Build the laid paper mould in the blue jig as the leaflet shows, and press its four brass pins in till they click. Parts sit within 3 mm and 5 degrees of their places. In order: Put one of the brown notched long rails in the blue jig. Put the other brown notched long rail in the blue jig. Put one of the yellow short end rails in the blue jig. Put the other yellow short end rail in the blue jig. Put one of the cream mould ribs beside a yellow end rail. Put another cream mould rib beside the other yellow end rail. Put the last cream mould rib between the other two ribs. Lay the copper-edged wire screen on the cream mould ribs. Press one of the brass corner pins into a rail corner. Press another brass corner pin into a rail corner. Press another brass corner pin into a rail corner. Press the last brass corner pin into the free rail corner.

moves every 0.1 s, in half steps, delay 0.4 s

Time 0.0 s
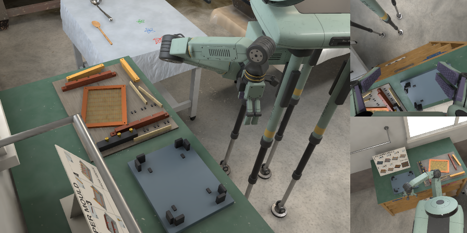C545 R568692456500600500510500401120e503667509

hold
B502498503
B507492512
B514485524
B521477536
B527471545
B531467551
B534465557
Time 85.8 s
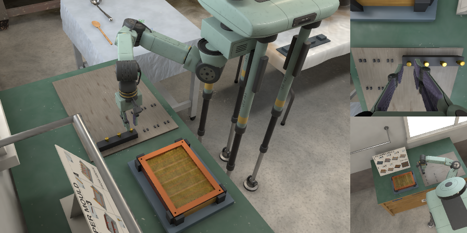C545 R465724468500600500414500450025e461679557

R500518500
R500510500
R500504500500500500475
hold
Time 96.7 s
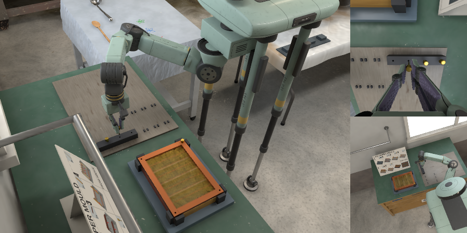C545 R454719462500600500414500450011e459680550

R561498416
R564502411
R563504413
R554508425498500500500
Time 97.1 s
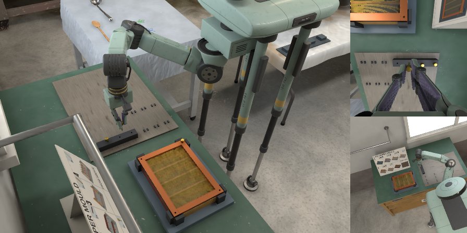C545 R459709456500600500414500450011e460673543

R539512446
R523514467
R510514484
R501512496
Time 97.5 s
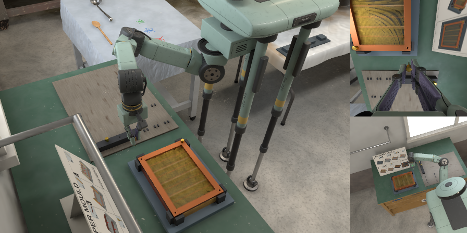C545 R474710436500600501414500450011e462670524

R500508500
hold
hold
hold
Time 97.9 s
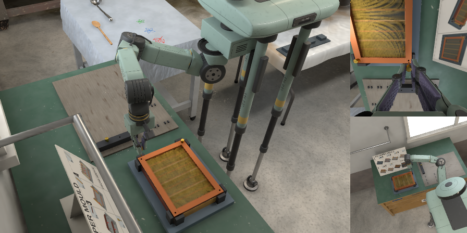C545 R478712429500600500414500450011e463671516

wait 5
R500508502
R499516504501500502500
R499518504
R500516500
R500514500
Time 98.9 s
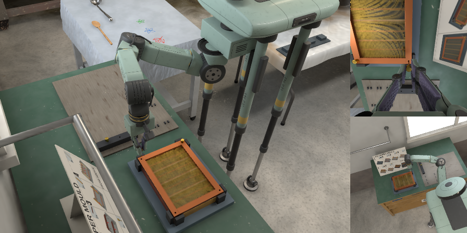C545 R478713429500600500414500450011e463671516

R500514500
R500518500
R500520500
R500524500
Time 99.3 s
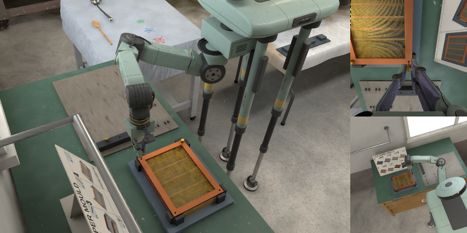C545 R478717430499600501414499450011e463672517

R500524500
R500528500
R500526500
R498528500
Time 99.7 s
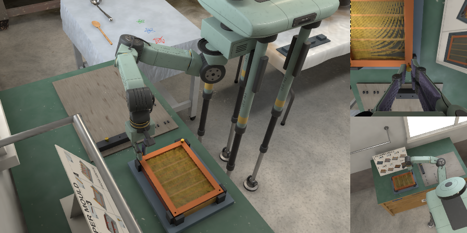C545 R478720430499600501414500450011e462674517

R498526500
R500520502
hold
R500508502
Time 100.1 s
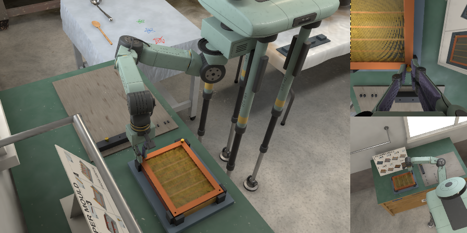C545 R478724430499600500414499450011e461676517

R500500500
R500498500
hold
hold
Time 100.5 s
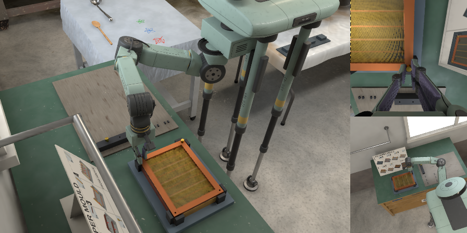C545 R478726430499600500414499450011e461677518

R500498502500500500515
R500498502500500500514
hold
hold
hold
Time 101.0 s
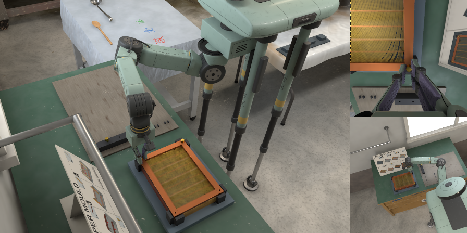C545 R478726430499600501414499450011e461676517

hold
R500492500
R500480500
R494468500
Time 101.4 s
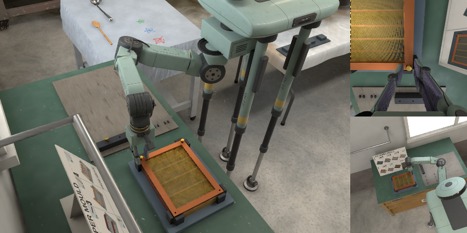C545 R478726430499600501414499450025e461676518

R484466506
R461474517
R433488528
R403498541
R387502548500500498500
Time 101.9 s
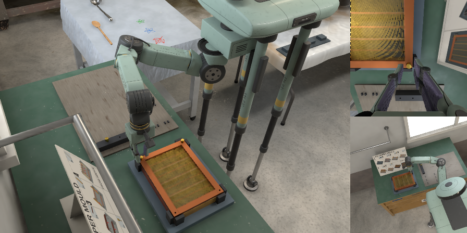C545 R478723430499600501414499450025e462674517

R382504550
R384508551500500500500
R398512544
R428514531
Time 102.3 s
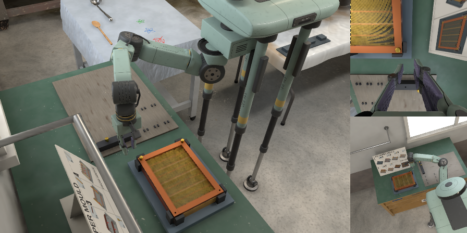C545 R464718436499600501414500450025e460674524

R454518519
R480518507
R496514501
R500508500
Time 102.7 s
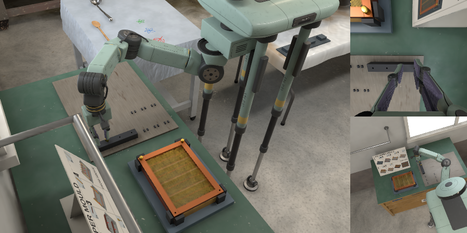C545 R439720446501600500414501450025e459678532

hold
hold
hold
R500510500498500500500
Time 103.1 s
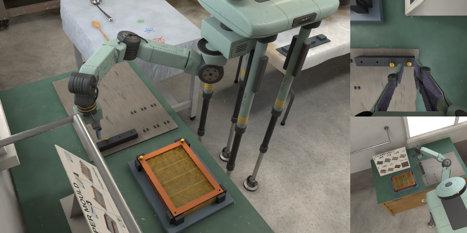C545 R433723448500600501414500450025e458680533

R500522502
R498528501
R498528500
R500522500
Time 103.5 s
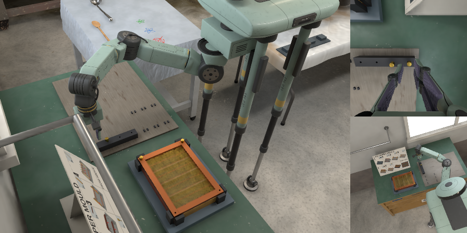C545 R433724449500600500414500450025e458680533

R500516502
R500510502
R500506500500500500475
hold
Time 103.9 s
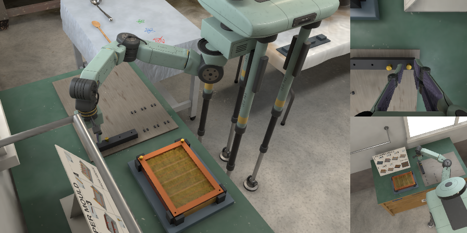C545 R433729449500600500414500450025e457683535

hold
R500500500
hold
hold
